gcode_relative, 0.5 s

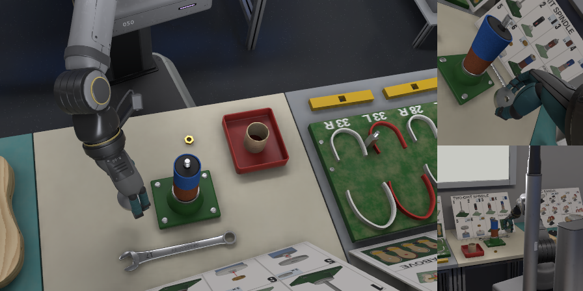R 638 -197 84, 0 0 -100, 100 9 0, 43, tips 12 10 104, 18 64 105, 3 65 105. Camera 941 -248 824, -39 27 -88, 43 90 9

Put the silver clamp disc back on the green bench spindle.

G91 G1 X7.7 Y40.8 Z93.1 A-0.4 B0.2 C-4.2 S27.8
